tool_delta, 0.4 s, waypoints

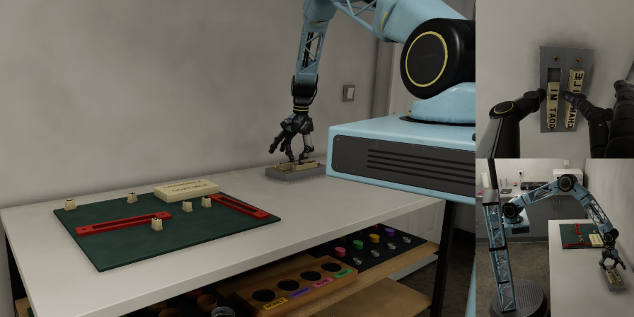R 237 312 1477, -3 100 7, -62 -7 78, 28, tips 0 -27 176, 30 112 167, 0 23 178, -30 110 167. Base. Camera 395, 0 21 98, 100 -2 0

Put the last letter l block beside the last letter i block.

R651522490502498529499t500501500i500512491m500500500r500514489 B500500500
